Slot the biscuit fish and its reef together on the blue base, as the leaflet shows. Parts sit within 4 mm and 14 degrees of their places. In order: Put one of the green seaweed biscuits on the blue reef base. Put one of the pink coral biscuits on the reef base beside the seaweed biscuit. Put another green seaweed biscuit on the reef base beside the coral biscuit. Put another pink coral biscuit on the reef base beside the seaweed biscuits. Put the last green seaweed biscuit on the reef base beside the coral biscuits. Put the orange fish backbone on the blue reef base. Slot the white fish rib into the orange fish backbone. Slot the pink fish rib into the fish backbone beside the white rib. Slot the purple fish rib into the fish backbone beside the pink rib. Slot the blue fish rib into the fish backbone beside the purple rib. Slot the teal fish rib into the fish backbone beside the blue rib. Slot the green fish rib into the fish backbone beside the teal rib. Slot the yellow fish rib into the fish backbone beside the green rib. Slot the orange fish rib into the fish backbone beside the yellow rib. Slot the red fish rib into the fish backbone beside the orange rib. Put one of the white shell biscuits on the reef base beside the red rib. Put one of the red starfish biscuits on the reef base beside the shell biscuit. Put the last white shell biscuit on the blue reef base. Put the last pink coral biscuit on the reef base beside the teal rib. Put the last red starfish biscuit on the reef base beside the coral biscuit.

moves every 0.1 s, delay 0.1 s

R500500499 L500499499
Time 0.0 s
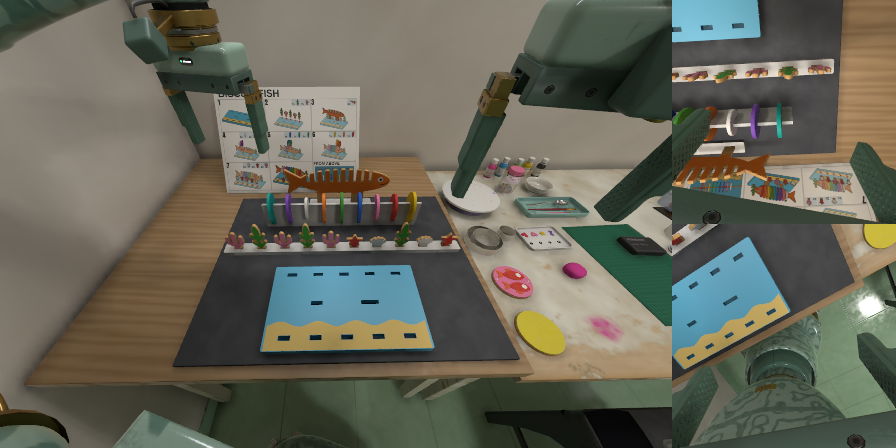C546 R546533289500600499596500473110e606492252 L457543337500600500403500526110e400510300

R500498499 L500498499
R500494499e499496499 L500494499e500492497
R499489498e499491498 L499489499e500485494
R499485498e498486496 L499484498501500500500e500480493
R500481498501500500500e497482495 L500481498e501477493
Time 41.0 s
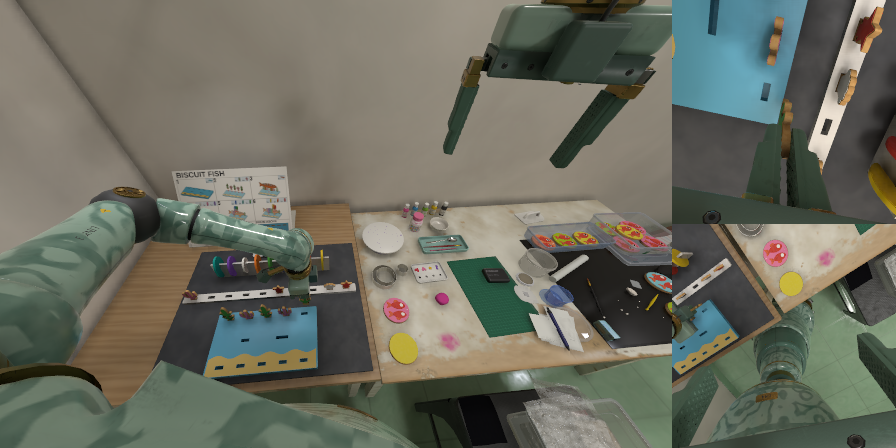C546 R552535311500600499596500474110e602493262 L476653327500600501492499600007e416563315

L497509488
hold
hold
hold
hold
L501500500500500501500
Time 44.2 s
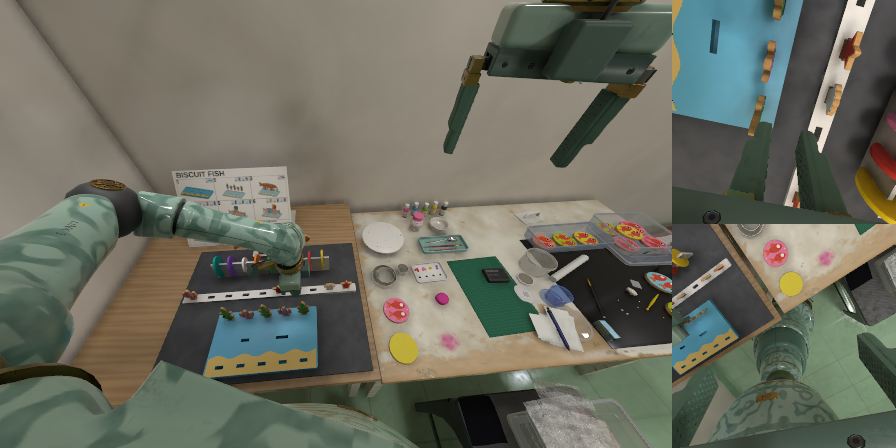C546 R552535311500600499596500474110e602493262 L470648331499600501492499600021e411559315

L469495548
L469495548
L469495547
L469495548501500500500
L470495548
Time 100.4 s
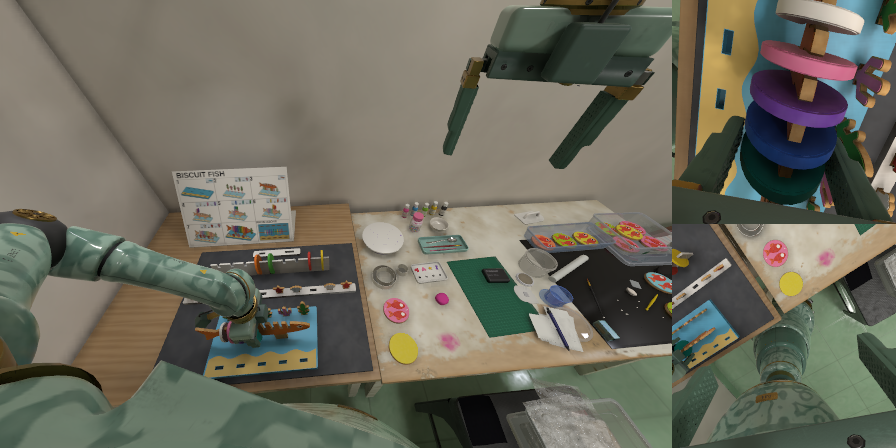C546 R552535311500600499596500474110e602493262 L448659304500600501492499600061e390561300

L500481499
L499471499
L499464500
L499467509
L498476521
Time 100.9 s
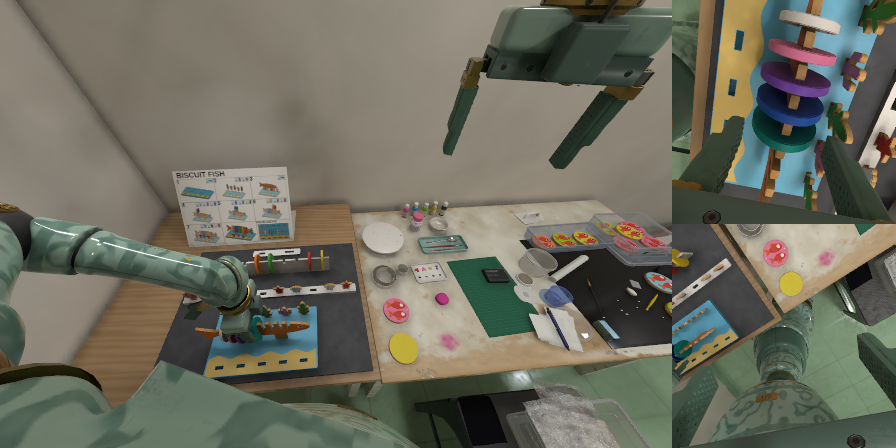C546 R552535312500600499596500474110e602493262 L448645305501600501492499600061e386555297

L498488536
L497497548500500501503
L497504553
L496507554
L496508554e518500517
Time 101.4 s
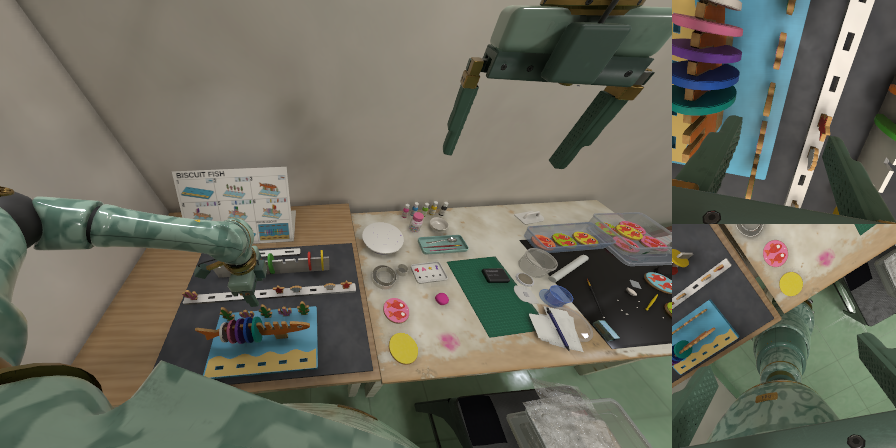C546 R552535311500600499596500474110e602493262 L446642327500600501492499600064e388551300

L496509553
L497509554
L497509552
L497511542
L498513528
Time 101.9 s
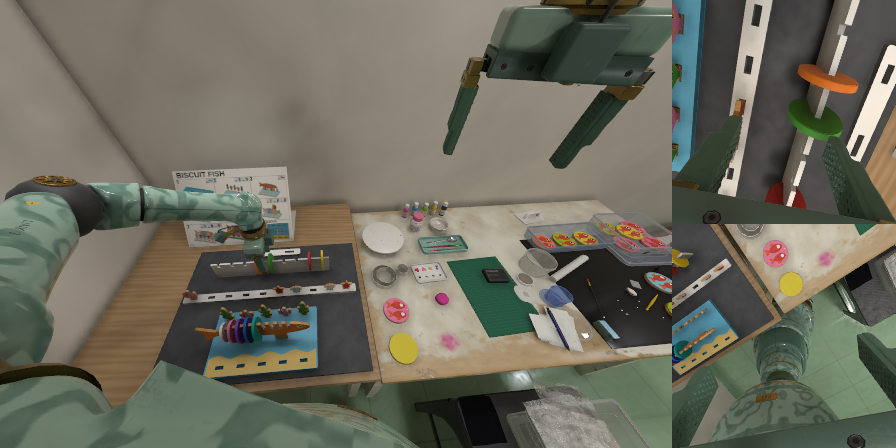C546 R552535311500600499596500474110e602493262 L444647355500600500492500600064e400554310

L499510513
L499504504
hold
hold
L501509500
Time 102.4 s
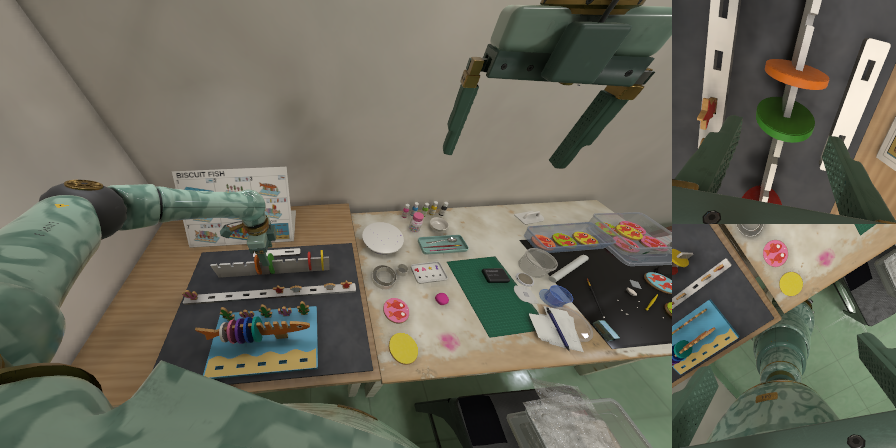C546 R552535311500600499596500474110e602493262 L443650361499600501492499600064e406557312

L501518502
L501522501
L500521500
L500521500
L500520500
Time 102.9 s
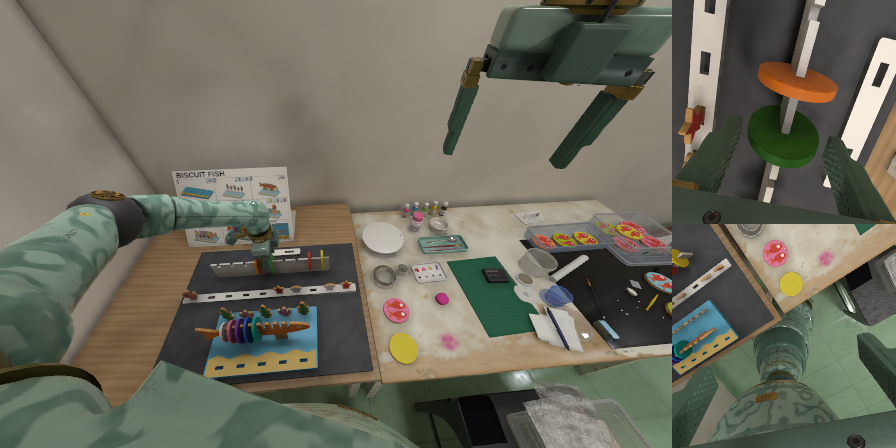C546 R552535311500600499596500474110e602493262 L443659361499600501492499600064e409563313

L500514500
L500507499
L500502500
hold
hold
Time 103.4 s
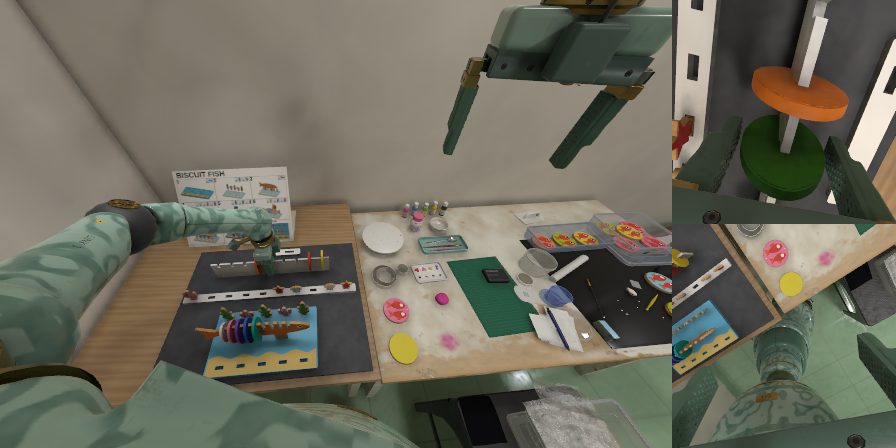C546 R552535311500600499596500474110e602493262 L443665361499600501492499600064e413567313

L500500499500500500497
L500500499500500500496
hold
L500499500500500500497
hold
L500499500500500500497
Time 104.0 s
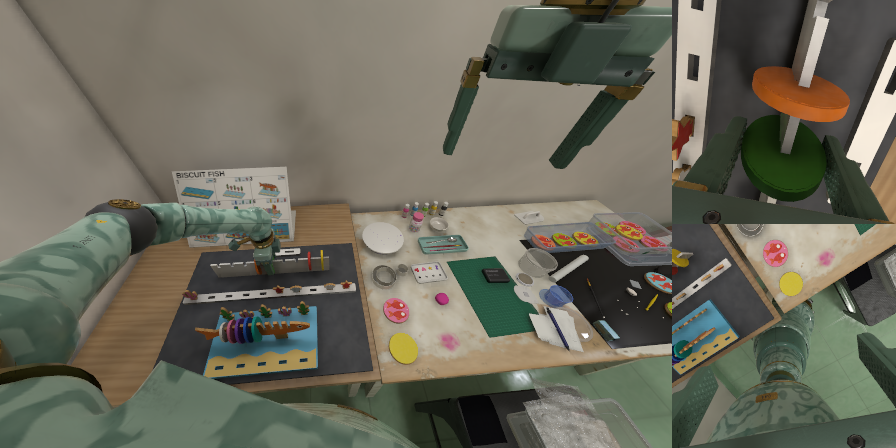C546 R552535311500600499596500474110e602493262 L443665361499600501492499600058e413567313

hold
hold
L500498499501500500497
L500492499
L500485500
L500478500e492484502
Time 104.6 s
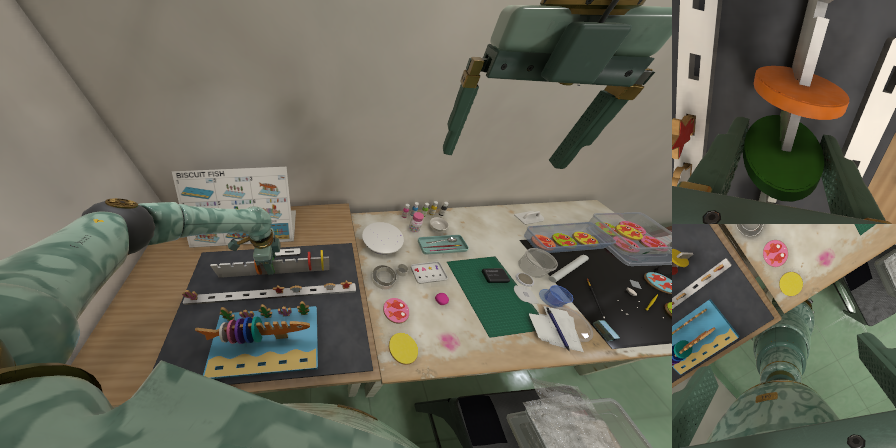C546 R552535311500600499596500474110e602493262 L443664361499600501492498600054e412566312

L500474499
L499469499
L500467497499500500500
L502470487
L504475474
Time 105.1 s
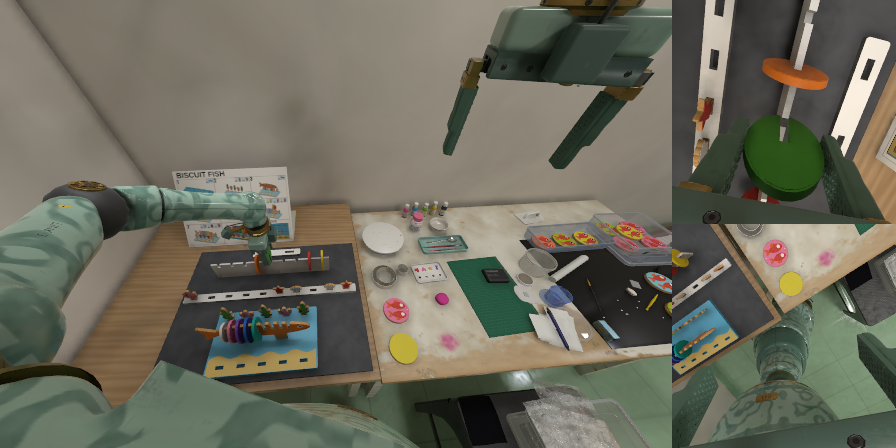C546 R552535312500600499596500474110e602493262 L443650361499600501492499600054e405557312

L506481460
L508487450
L508490446
L508490445
L509490445
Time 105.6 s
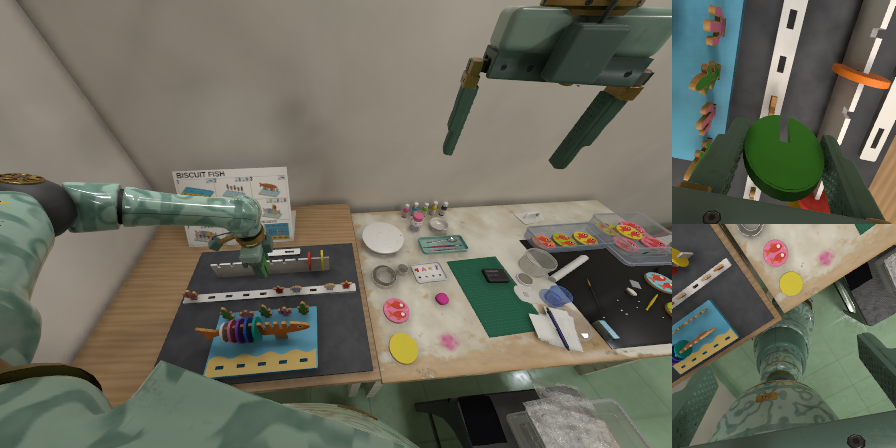C546 R552535312500600499596500474110e602493262 L447640340499600502492498600054e394551306

L509490445499500501500e490495492
L508490445e493496494
L508491448
L506498460
L504504475
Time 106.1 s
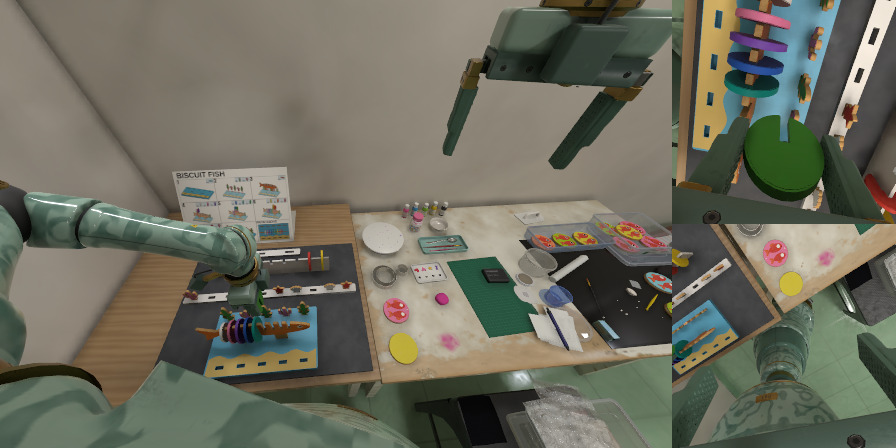C546 R552535312500600499596500474110e602493262 L452635312499600502492498600054e388549301

L502505488
L501502496
hold
hold
L500501499499500499500
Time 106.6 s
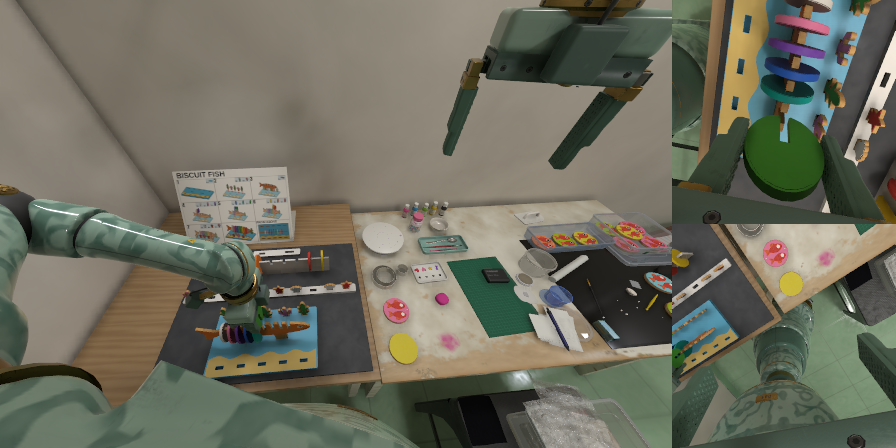C546 R552535312500600499596500474110e602493262 L453636305499600501492499600054e389551301

L501503499
L501506499
L500509499
L500514500
L500518500
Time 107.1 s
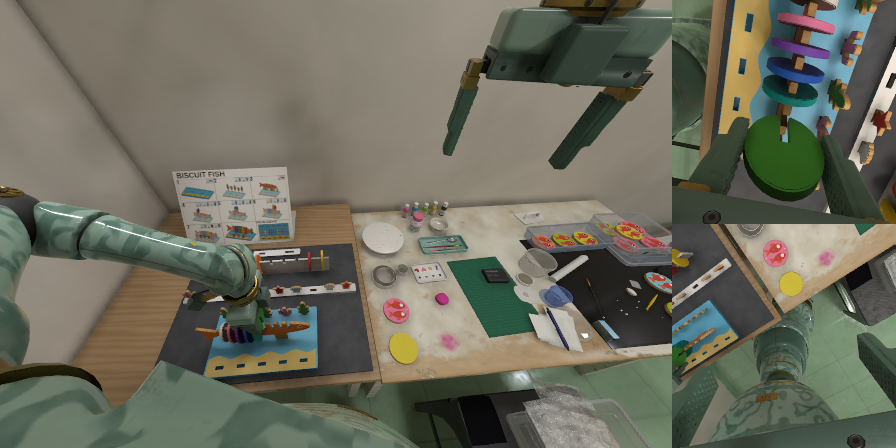C546 R552535312500600499596500474110e602493262 L453639304500600500492500600054e389552301

L500519500
L500519500
L500519499
L500519499
L500519500
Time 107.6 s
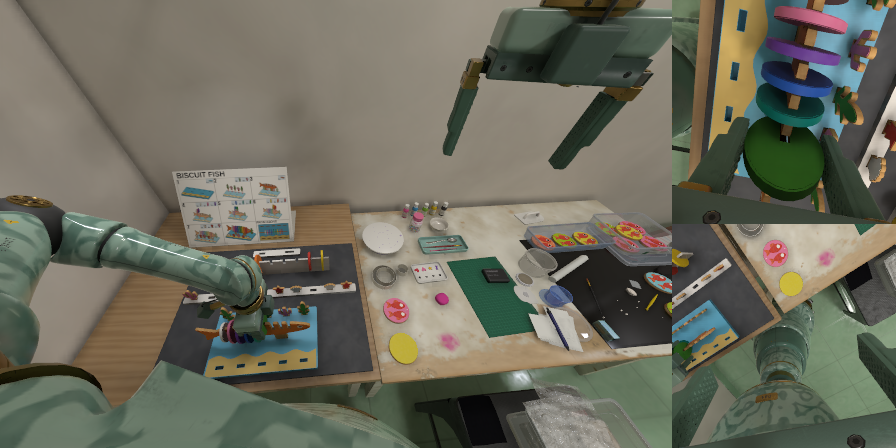C546 R552535312500600499596500474110e602493262 L453649305500600500492500600054e392558302

L501518500
L500514500
L500510499
L500506499
L500503499
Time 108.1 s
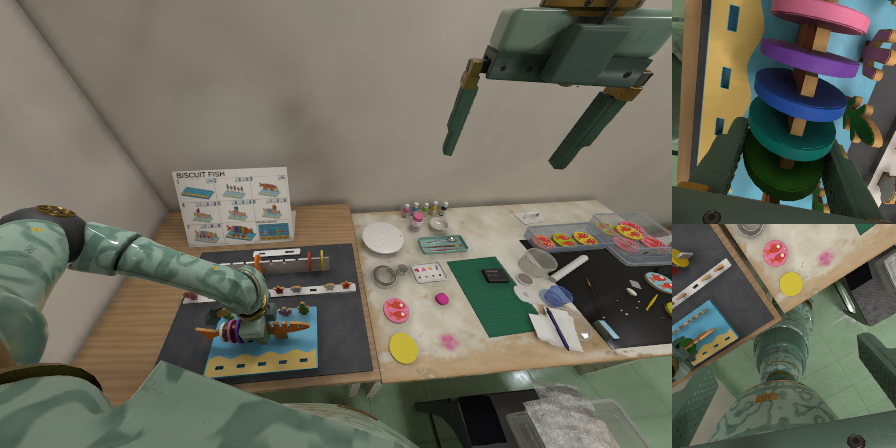C546 R552535312500600499596500474110e602493262 L453658305499600500492500600054e395562303

L500501500
hold
hold
L500500500
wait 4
L500500500500500500507
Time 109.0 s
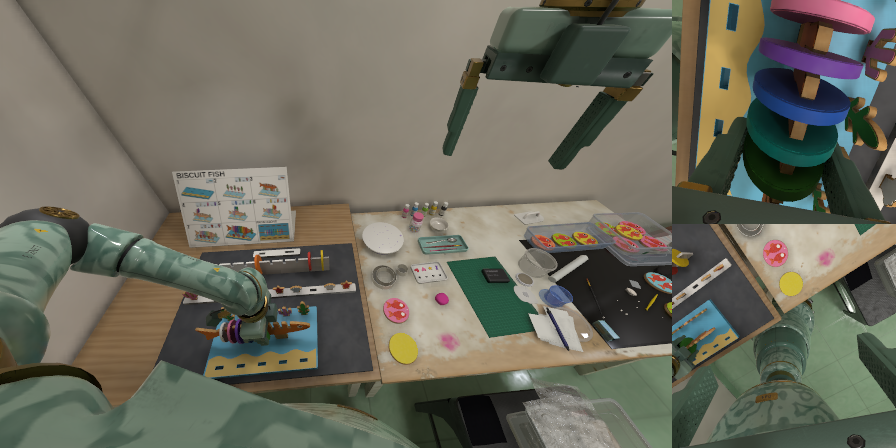C546 R552535312500600499596500474110e602493262 L453659305500600500492500600054e395563303

hold
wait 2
L500499499
hold
L500495500
L500485500
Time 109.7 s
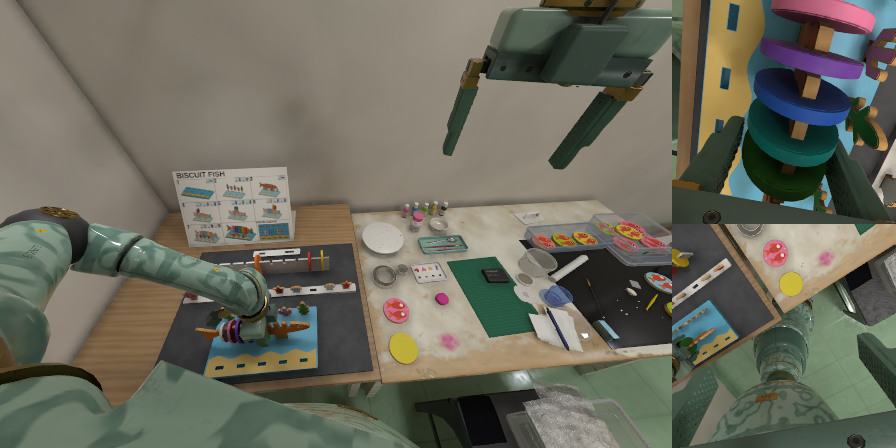C546 R552535312500600499596500474110e602493262 L453658305499600500492500600061e395563303

L500474499
L499465499
L502466504
L508474514
L515486525
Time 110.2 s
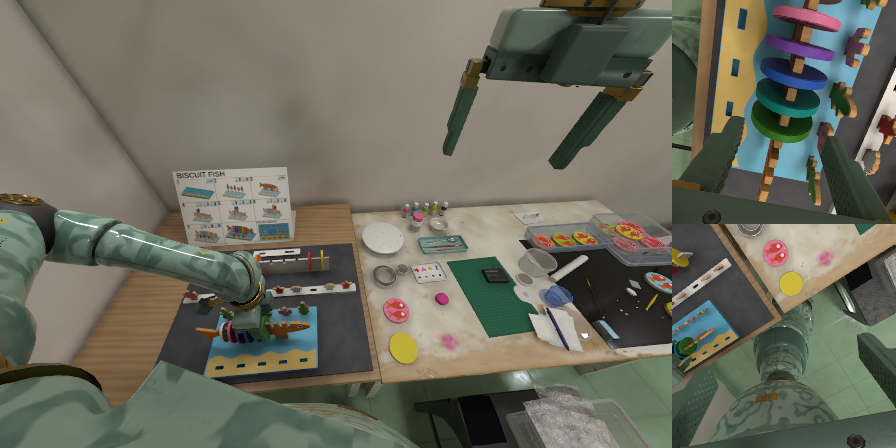C546 R552535312500600499596500474110e602493262 L454644306500600501492499600061e391556302

L522497538
L526504545500500500503
L528505547
L527505547501500500500
L527505547
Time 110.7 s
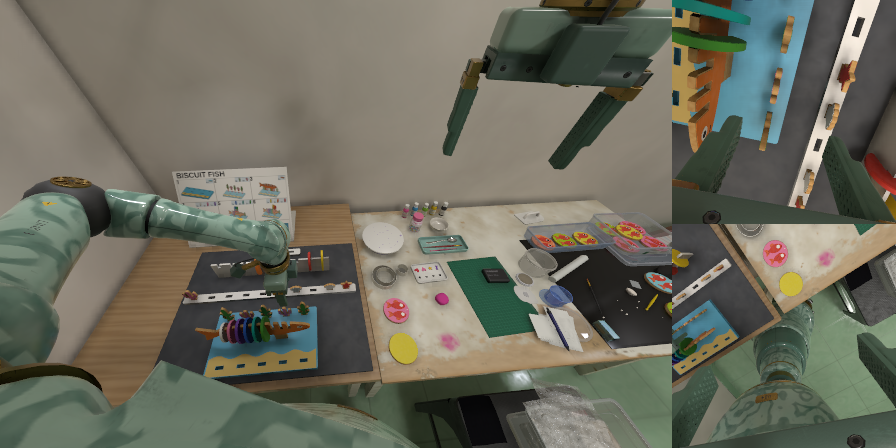C546 R552535312500600499596500474110e602493262 L465643325499600500492500600064e403555311

L528506547e539504517
L528506547
L527506548
L527506547
L524507541
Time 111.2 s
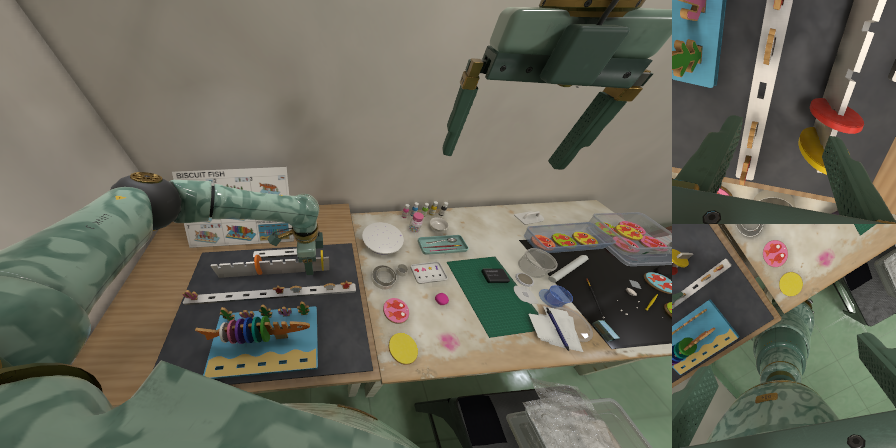C546 R552535312500600499596500474110e602493262 L481647353499600500492500600064e424559319

L517510530
L509511518
L503506507
hold
L500500500
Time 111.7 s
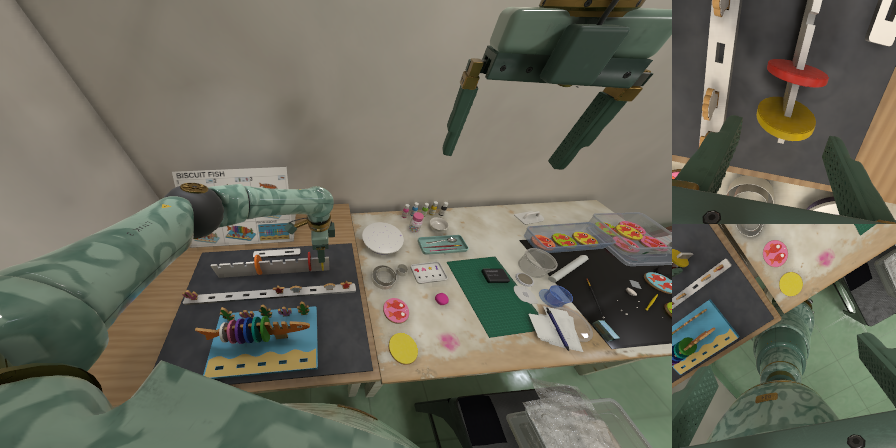C546 R552535312500600499596500474110e602493262 L487651365499600500492500600064e440565320

hold
hold
hold
L499508500
L500518501
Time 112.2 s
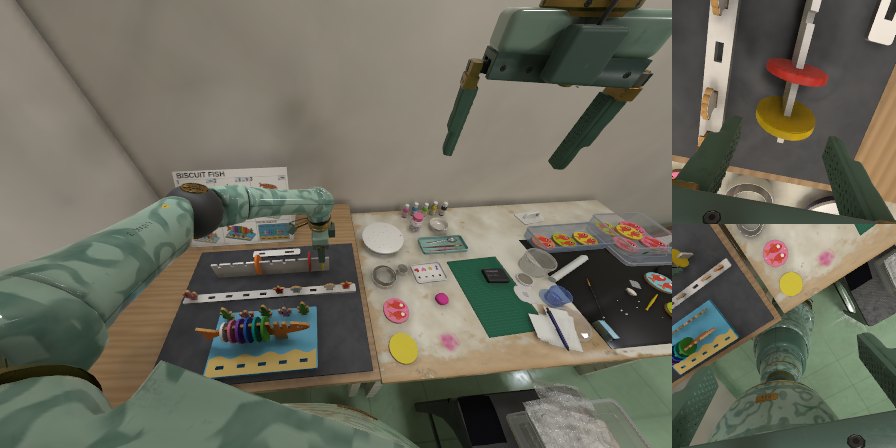C546 R552535312500600499596500474110e602493262 L487651365499600501492499600064e440565320

L501522501
L500521501501500500500
L500521500
L500520500
L500514499
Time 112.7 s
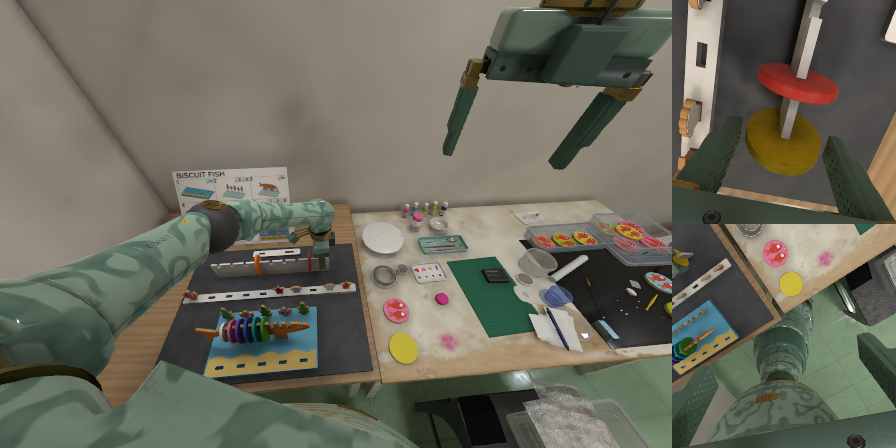C546 R552535312500600499596500474110e602493262 L487663365499600501492499600064e446572318

L500507499
L500502500
hold
L500500500
L500500500500500500497
hold
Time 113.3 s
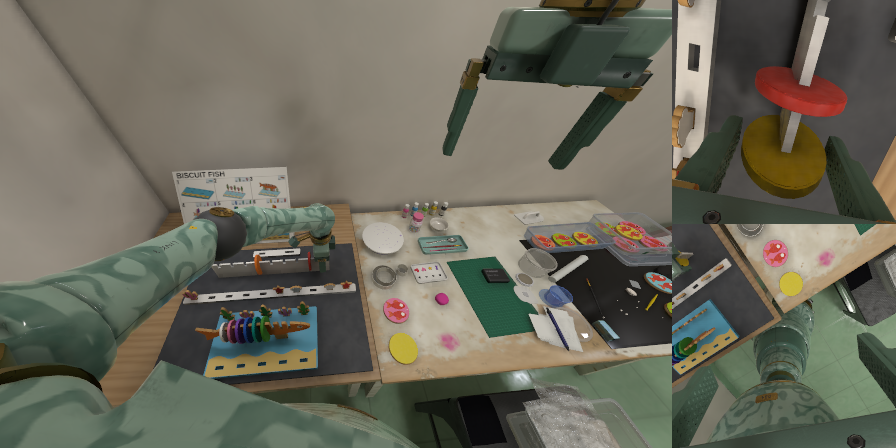C546 R552535312500600499596500474110e602493262 L487666365499600501492499600064e449574316

hold
L500499499500500500497
hold
L499499500500500500497
hold
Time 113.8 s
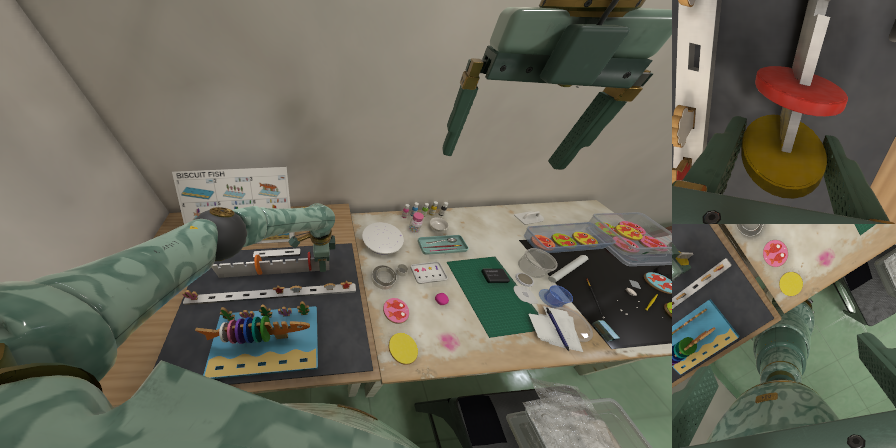C546 R552535312500600499596500474110e602493262 L487666365499600501492499600058e449574316

hold
L500500500500500500497
hold
L500498499
L500492499
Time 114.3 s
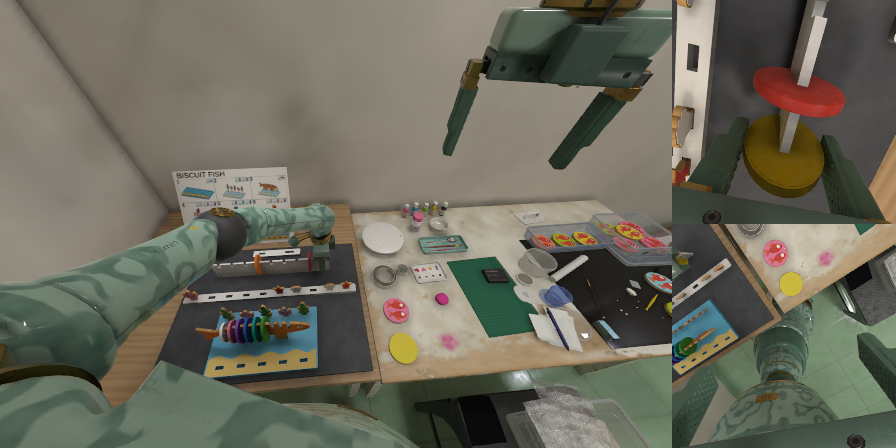C546 R552535312500600499596500474110e602493262 L487666366499600501492499600055e449575316

L500485500
L499479500e487484508
L500474499
L499470499
L499468497
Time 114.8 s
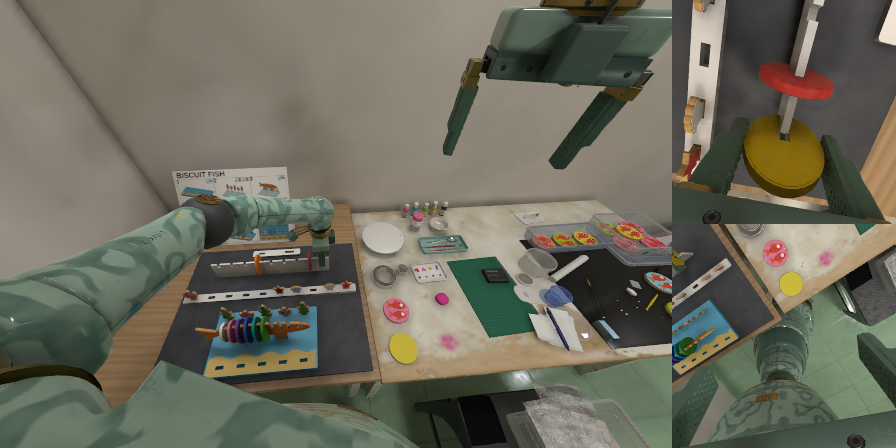C546 R552535312500600499596500474110e602493262 L487657365499600501492499600054e444568319

L494471489
L489475478
L482482465
L478489456
L476492452e462486493
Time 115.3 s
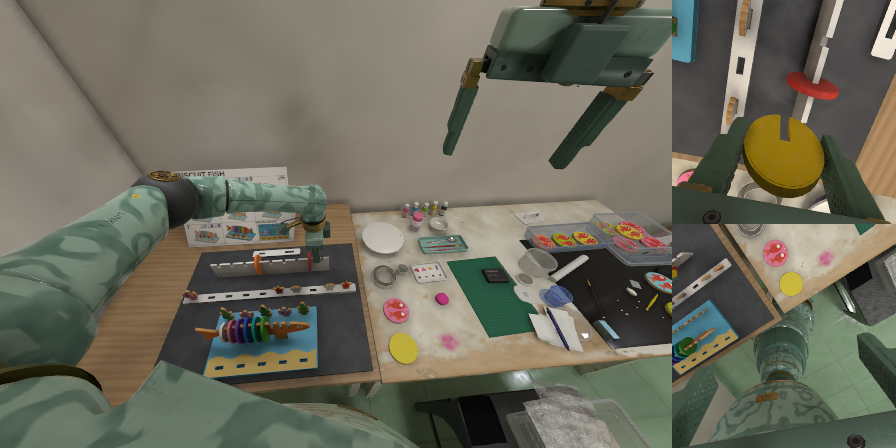C546 R552535312500600499596500474110e602493262 L483643356499600502492498600054e428558321

L476492451e464487491
L476491451
L476492451
L476492451
L475492451
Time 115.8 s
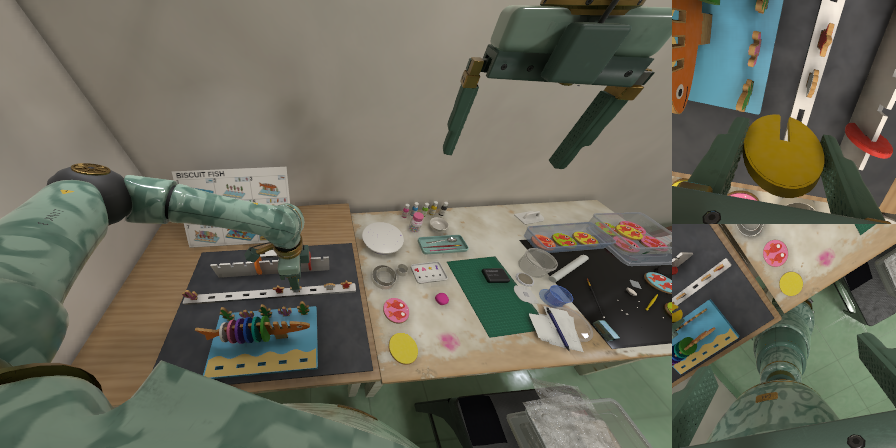C546 R552535311500600499596500474110e602493262 L471638331500600502492498600054e408552315

L476492452
L478493455
L484499466
L490506478
L495505490
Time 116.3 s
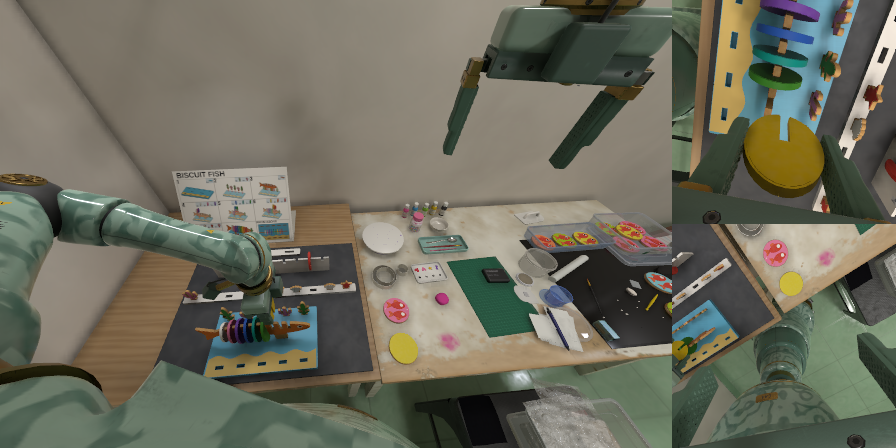C546 R552535312500600499596500474110e602493262 L460635308500600502492498600054e394551306

L498502497
hold
hold
L500501499
L501503499499501500500
L501506499
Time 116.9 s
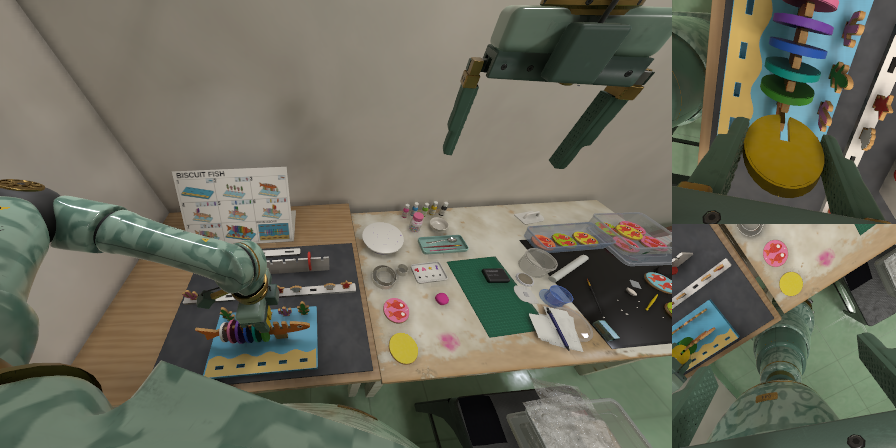C546 R552535311500600499596500474110e602493262 L459637305500600501492499600054e393552305

L500509499
L500513499
L500517499
L500519500
L500519500
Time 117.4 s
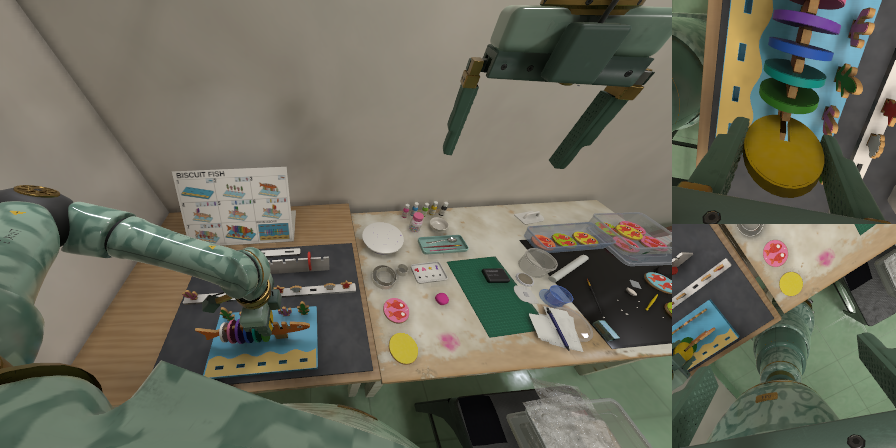C546 R552535311500600499596500474110e602493262 L459643305500600500493500600054e395556305

L500518500
L500518500
L500518500
L500517500
L500514500
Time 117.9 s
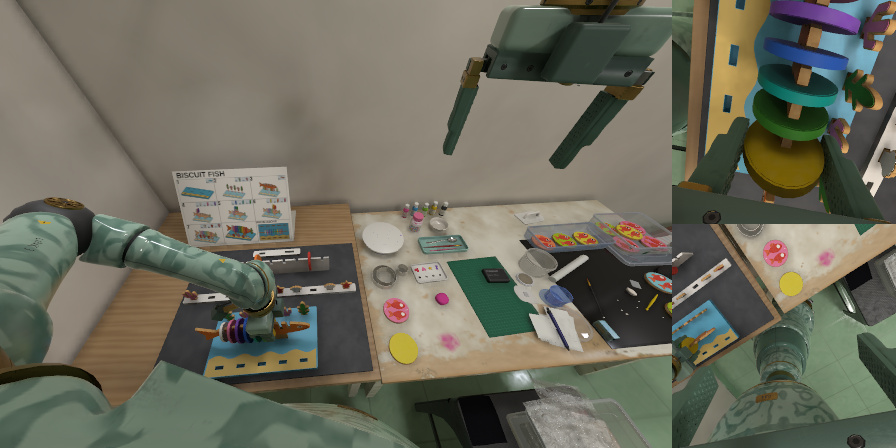C546 R552535311500600499596500474110e602493262 L459653305499600500493500600054e398561306

L501510499
L501505499
L500503500
hold
hold
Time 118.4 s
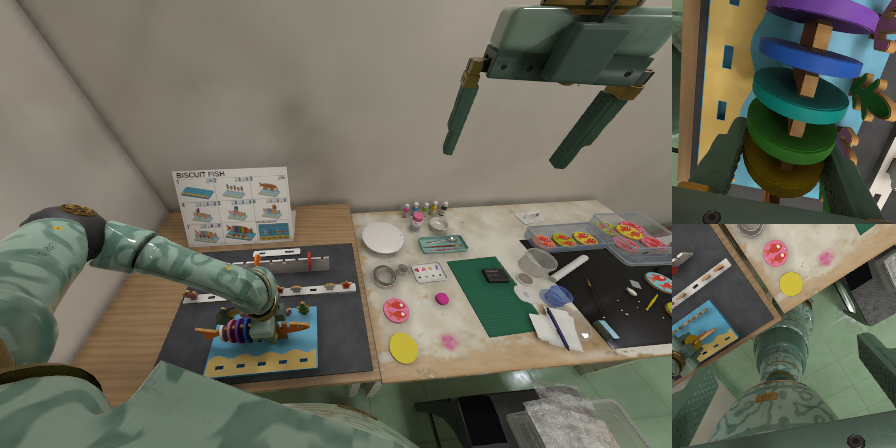C546 R552535311500600499596500474110e602493262 L459658305499600500493500600054e399564306

hold
L500500500501500500506
hold
hold
hold
hold
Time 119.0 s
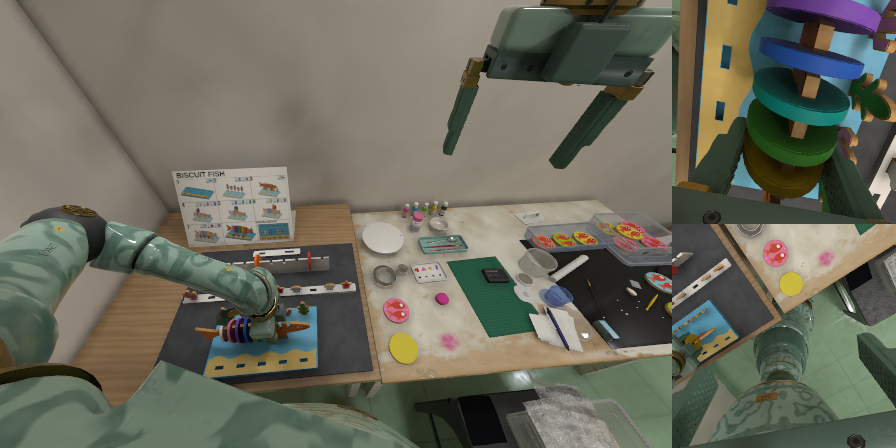C546 R552535311500600499596500474110e602493262 L459658305500600501493499600060e399564306

L500499499
hold
hold
L500494500e500494502
L500484500
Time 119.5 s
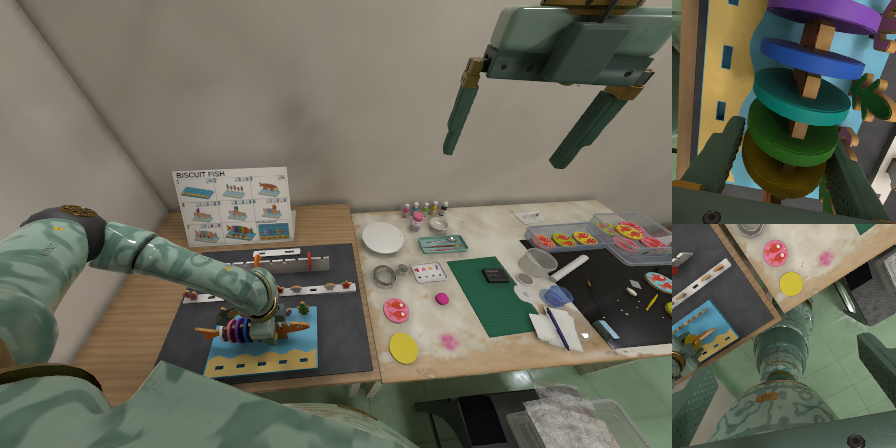C546 R552535311500600499596500474110e602493262 L459658305500600501493499600060e399564306

L499474500
L499466499
L498466504
L494473513
L489484525
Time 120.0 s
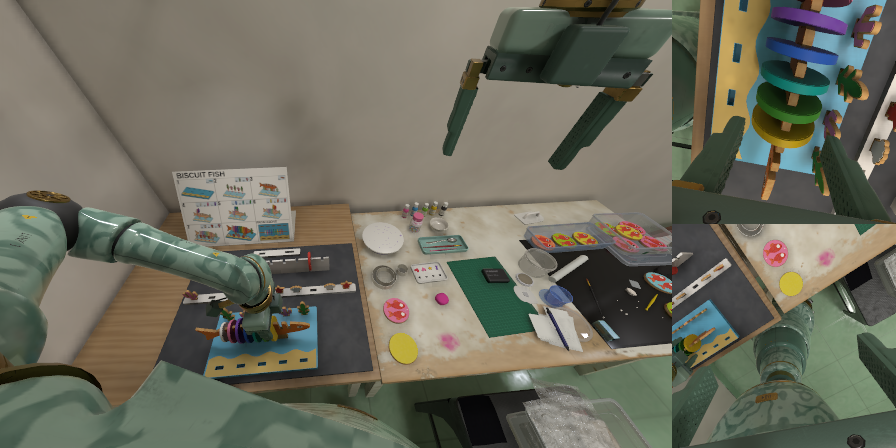C546 R552535312500600499596500474110e602493262 L458645306500600501493499600060e395556305

L483495537
L480502543500500500503
L480504545
L480506545
L480507545
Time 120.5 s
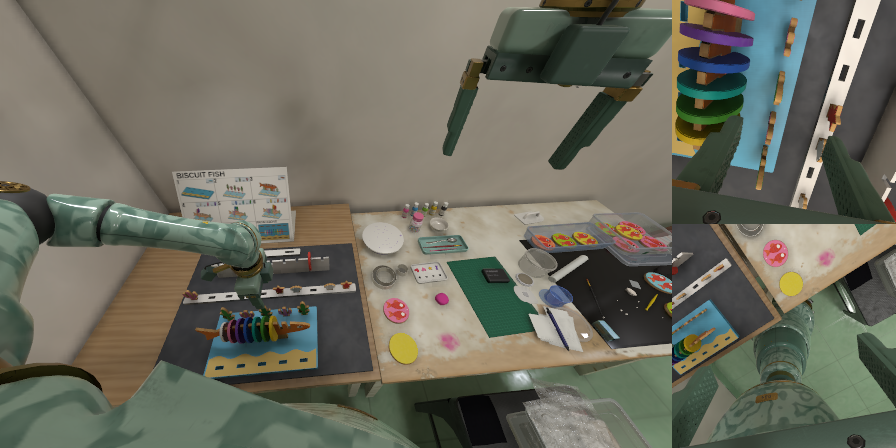C546 R552535312500600499596500474110e602493262 L449642325500600501493499600063e391552303

L480508545
L480508545
L480508544
L480508544501499501500e515504511
L483509538
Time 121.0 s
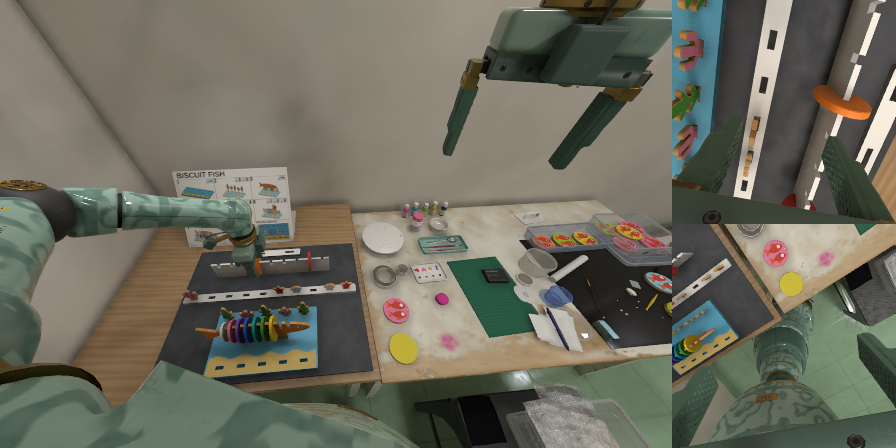C546 R552535312500600499596500474110e602493262 L438646349500600500493500600063e395553306

L488511526
L494510513
L498505504
hold
hold
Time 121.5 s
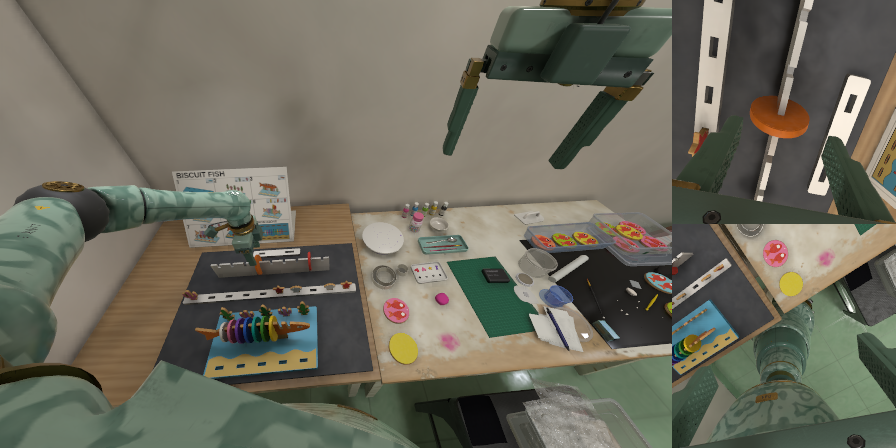C546 R552535312500600499596500474110e602493262 L432651361499600501492499600063e401556310

hold
L500509498
L501517497
L501521497
L500521498
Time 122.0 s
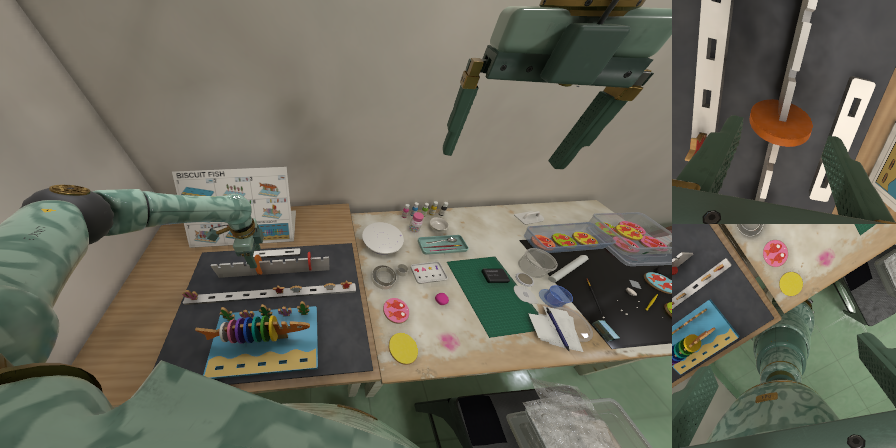C546 R552535312500600499596500474110e602493262 L432654360499600501492499600063e402559310

L500521499
L500519500
L500513500
L500507500
hold
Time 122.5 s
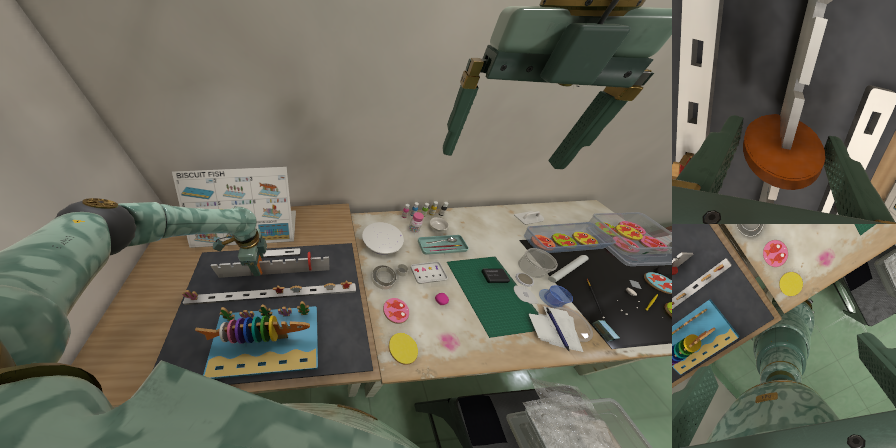C546 R552535312500600499596500474110e602493262 L432665360499600501492499600063e406565310

hold
L500500499500500500497
L500500499500500500496
L500500499500500500497
L500499500
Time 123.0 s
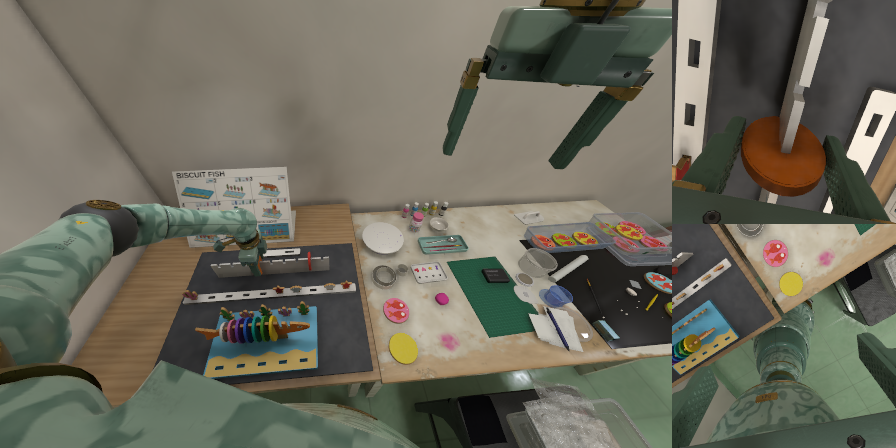C546 R552535312500600499596500474110e602493262 L432665360499600501492499600059e407566310

L500499500500500500497
hold
L500498499
L500493499500500500497
L500486500
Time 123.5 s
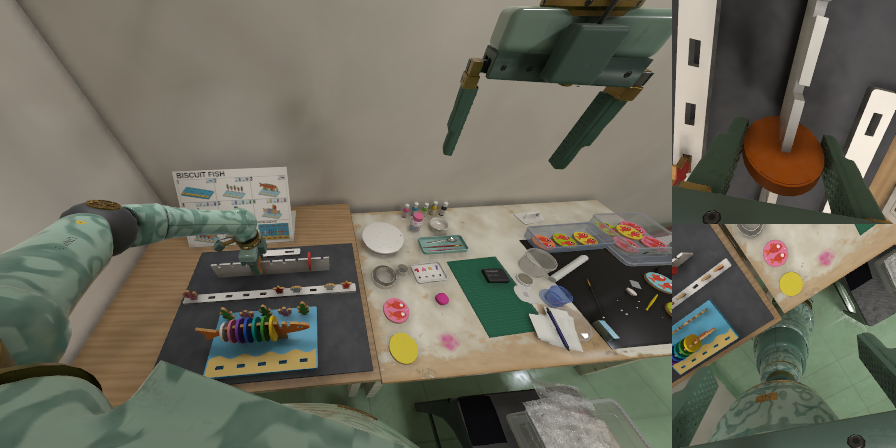C546 R552535312500600499596500474110e602493262 L432665360499600501492499600055e407565310

L500479500
L500475500e490483500
L500471499e489481499
L501469498e488481497
L505471490
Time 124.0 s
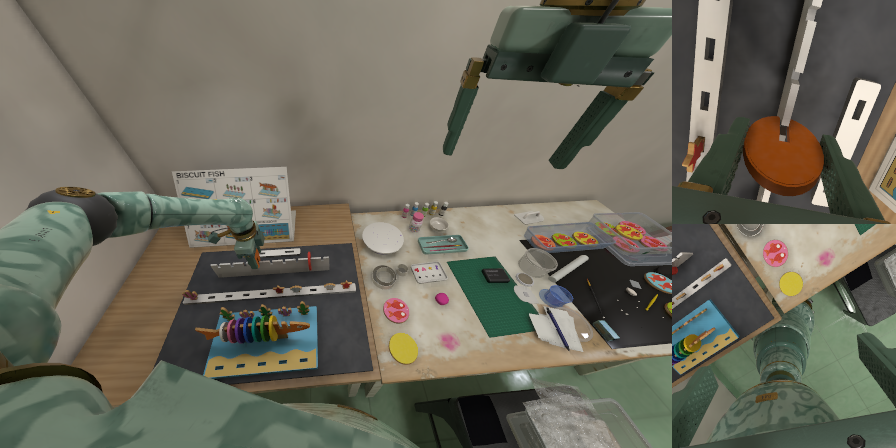C546 R552535312500600499596500473110e602493262 L433654360499600501492499600054e402558310

L511475479
L517480468
L522485459
L524488455
L524489455
